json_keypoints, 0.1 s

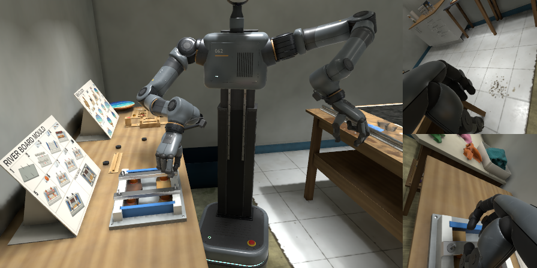R 625 -145 123, 1 0 -100, 99 -17 1, 10, tips 17 28 107, 26 65 109, 6 44 75, -13 40 67. L 461 419 216, 1 0 -100, -36 -93 0, 39, tips 17 -19 124, 26 -75 125, 6 -74 125, -13 -40 66. Base. Camera 1429 137 590, -91 -20 -36, -21 98 -2
{"right": {"points": [624.2, -144.3, 242.8, 610.1, -142.2, 122.7, 640.1, -147.3, 123.0], "thumb": [16.9, 27.7, 107.3], "index": [25.6, 65.4, 109.0], "middle": [5.6, 43.8, 74.6], "ring": [-13.1, 40.1, 66.7]}, "left": {"points": [460.3, 419.0, 335.6, 450.3, 390.9, 215.7, 471.7, 446.3, 215.6], "thumb": [16.6, -18.8, 123.6], "index": [26.1, -74.9, 124.6], "middle": [5.6, -74.4, 124.5], "ring": [-13.1, -40.2, 66.5]}, "base": [0.0, 0.0, 0.000]}

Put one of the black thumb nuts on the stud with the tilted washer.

{"right": {"points": [624.4, -144.4, 253.1, 609.9, -142.3, 133.1, 639.9, -147.5, 133.2], "thumb": [16.9, 27.8, 107.2], "index": [26.0, 65.6, 109.0], "middle": [5.6, 43.8, 74.1], "ring": [-13.2, 40.2, 66.2]}, "left": {"points": [460.5, 418.9, 335.6, 450.4, 390.9, 215.6, 471.8, 446.1, 215.5], "thumb": [16.3, -18.0, 123.6], "index": [26.3, -75.6, 124.6], "middle": [5.6, -74.6, 124.5], "ring": [-13.2, -40.2, 66.6]}}
